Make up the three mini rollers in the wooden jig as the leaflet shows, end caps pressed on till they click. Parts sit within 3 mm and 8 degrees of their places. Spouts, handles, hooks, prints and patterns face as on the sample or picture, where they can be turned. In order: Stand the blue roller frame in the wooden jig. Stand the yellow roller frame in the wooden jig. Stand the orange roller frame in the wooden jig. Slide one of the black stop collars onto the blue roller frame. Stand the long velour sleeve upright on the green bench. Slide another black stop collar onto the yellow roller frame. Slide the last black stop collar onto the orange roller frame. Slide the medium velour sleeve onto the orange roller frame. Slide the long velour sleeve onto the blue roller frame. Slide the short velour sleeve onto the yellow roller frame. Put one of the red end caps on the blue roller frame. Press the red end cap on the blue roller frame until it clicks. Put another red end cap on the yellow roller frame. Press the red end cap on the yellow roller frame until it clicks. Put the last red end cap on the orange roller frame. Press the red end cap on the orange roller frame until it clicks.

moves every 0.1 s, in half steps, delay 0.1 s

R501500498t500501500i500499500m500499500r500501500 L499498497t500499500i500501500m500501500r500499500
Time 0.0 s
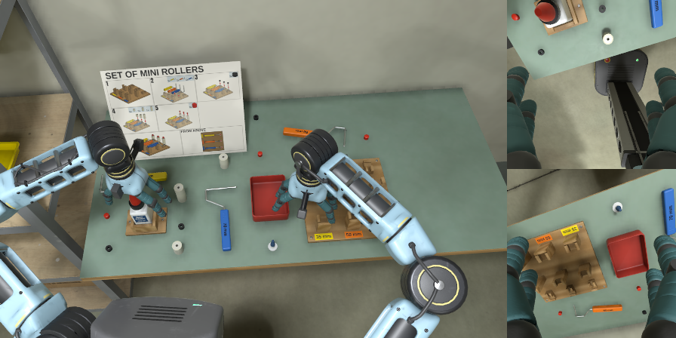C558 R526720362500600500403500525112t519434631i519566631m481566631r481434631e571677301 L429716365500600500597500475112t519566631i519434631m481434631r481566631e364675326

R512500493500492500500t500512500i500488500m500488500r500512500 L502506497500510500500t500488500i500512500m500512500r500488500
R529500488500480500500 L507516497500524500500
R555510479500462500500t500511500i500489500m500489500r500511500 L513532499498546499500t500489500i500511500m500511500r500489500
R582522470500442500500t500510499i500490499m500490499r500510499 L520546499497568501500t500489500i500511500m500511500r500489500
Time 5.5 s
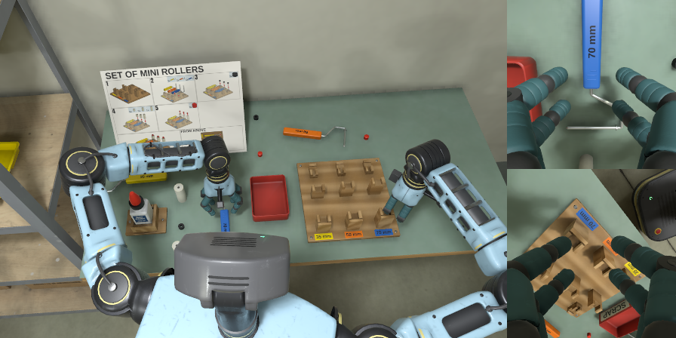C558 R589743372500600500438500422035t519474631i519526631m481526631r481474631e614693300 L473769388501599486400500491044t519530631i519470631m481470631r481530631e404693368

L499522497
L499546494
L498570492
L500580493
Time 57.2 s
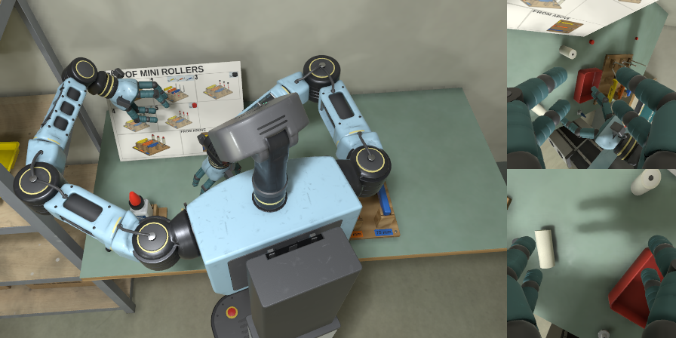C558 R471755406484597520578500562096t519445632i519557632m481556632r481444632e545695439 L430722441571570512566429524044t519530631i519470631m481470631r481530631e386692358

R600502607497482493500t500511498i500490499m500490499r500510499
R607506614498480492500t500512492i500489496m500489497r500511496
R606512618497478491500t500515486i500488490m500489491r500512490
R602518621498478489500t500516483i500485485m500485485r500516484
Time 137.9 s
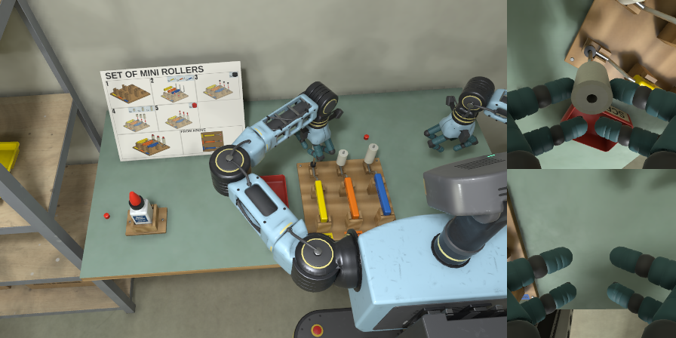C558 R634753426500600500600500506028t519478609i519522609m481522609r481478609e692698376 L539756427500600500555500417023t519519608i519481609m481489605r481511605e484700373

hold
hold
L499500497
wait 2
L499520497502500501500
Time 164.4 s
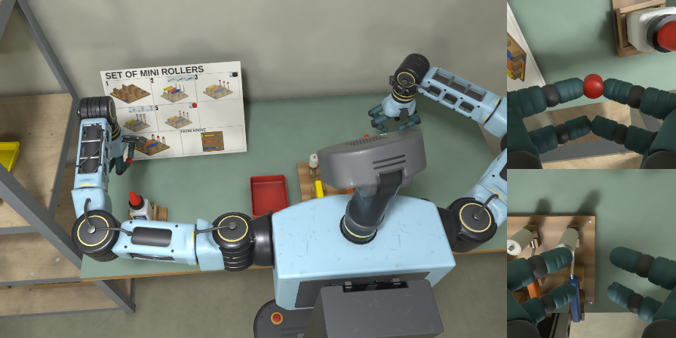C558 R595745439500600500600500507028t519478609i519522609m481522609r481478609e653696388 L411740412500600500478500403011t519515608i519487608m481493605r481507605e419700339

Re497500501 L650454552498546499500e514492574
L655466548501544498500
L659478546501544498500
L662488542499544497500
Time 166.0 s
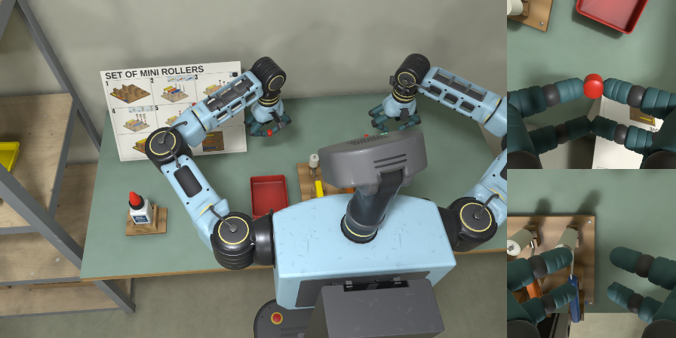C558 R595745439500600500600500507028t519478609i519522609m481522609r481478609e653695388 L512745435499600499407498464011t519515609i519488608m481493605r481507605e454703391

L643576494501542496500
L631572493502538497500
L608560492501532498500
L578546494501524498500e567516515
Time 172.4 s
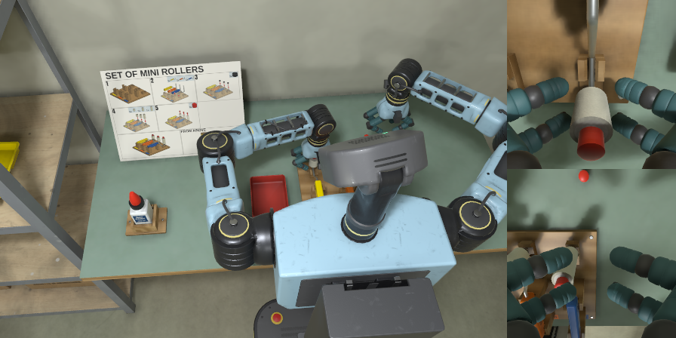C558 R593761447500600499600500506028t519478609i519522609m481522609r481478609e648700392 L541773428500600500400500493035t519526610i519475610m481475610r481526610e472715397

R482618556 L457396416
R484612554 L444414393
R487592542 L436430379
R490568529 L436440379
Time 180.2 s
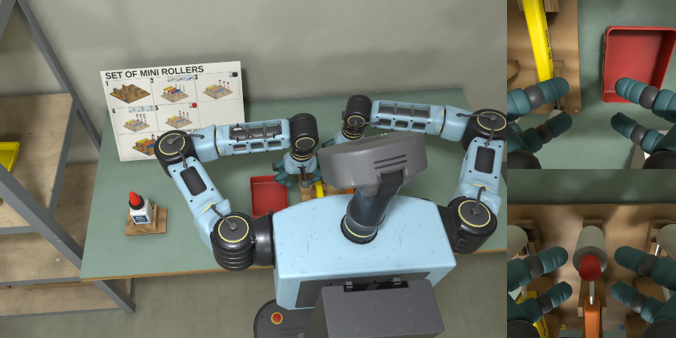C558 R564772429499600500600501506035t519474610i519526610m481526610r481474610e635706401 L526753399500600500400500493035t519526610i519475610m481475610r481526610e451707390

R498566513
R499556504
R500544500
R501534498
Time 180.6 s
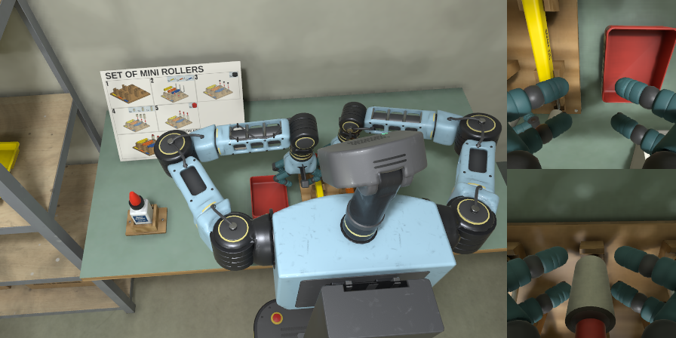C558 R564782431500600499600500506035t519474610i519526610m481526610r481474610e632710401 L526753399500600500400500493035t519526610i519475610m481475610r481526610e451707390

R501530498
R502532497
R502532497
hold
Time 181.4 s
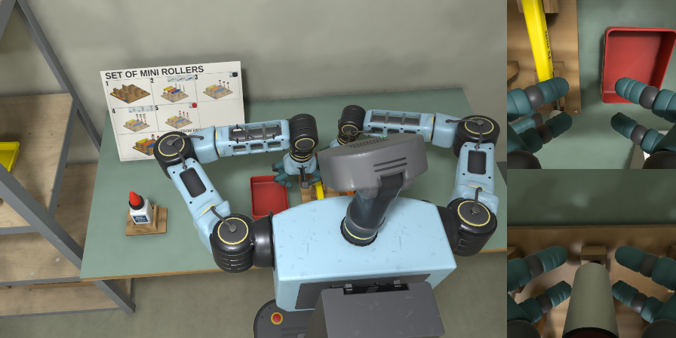C558 R564782431500600499600500506045t519469615i519530614m481530615r481470615e632710401 L526754399500600500400500493035t519526610i519475610m481475610r481526610e451707390

R504406498
R518378498
R539374502
R573384510
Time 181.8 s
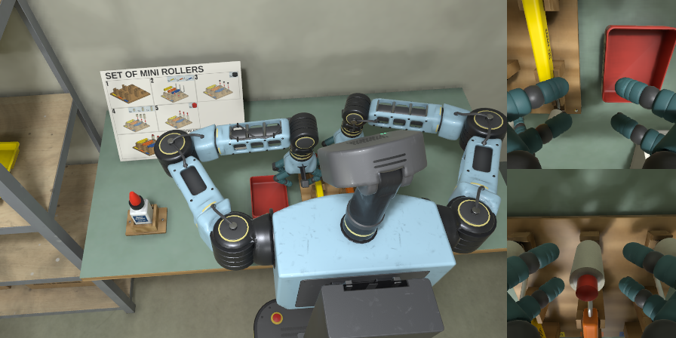C558 R566766431499600500600501506052t519466617i519534617m481534617r481466617e636703400 L526753399500600500400500493035t519526610i519475610m481475610r481526610e451707390

R602396517
R623406521
R632410522
R634412522
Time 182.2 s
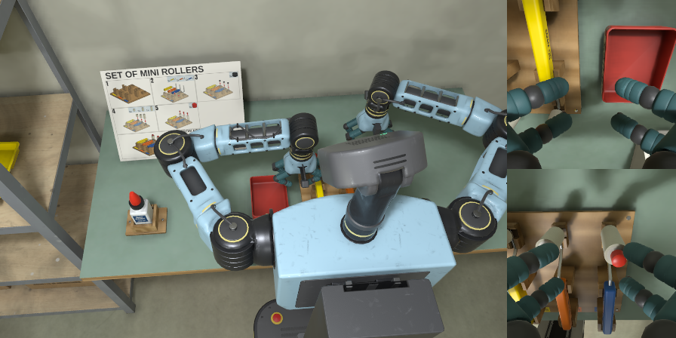C558 R586749435499600500600501506052t519466617i519534617m481534617r481466617e648697392 L526753399500600500400500493035t519526610i519475610m481475610r481526610e451707390

R633414521
R628418520
R619422519
R598436515e525478466
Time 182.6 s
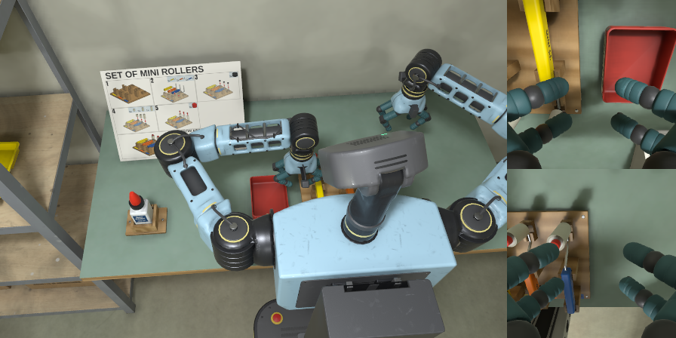C558 R607736439499600500600501506052t519466617i519534617m481534617r481466617e657695383 L526753399500600500400500493035t519526610i519475610m481475610r481526610e451707390

R573450510e514482478
R543470504
hold
hold
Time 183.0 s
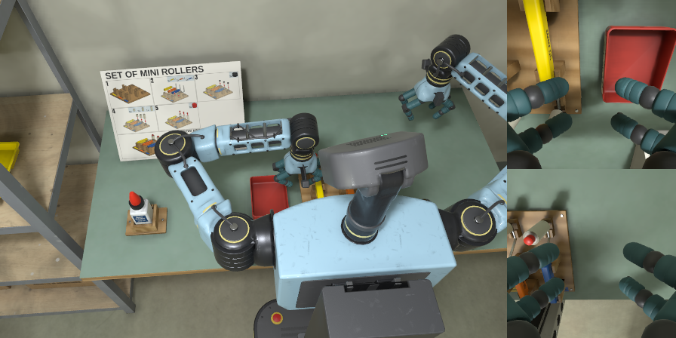C558 R614731440499600500600501506052t519466617i519534617m481534617r481466617e659692380 L526753399500600500400500493035t519526610i519475610m481475610r481526610e451707390

R501498498
hold
R499498497
hold
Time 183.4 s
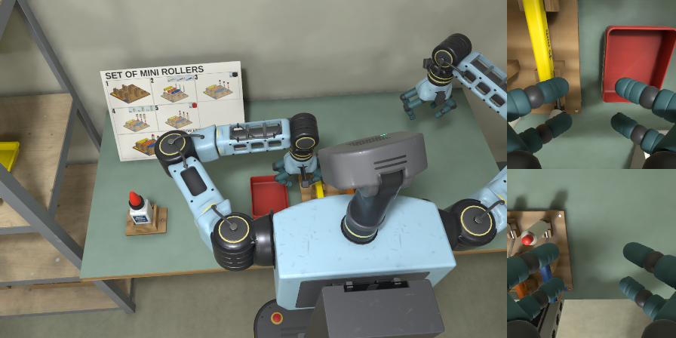C558 R614731440499600500600501506052t519466617i519534617m481534617r481466617e659692380 L526753399500600500400500493035t519526610i519475610m481475610r481526610e451707390

hold
R497498498
hold
R497498498
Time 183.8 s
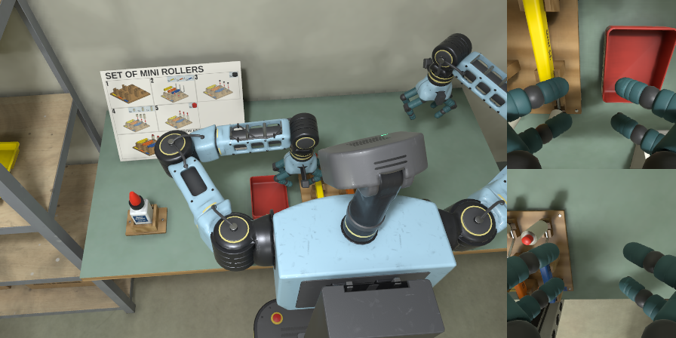C558 R614731440500600500600500506052t519466617i519534617m481534617r481466617e659692380 L526753399500600500400500493035t519526610i519475610m481475610r481526610e451707390

hold
hold
hold
hold
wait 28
done
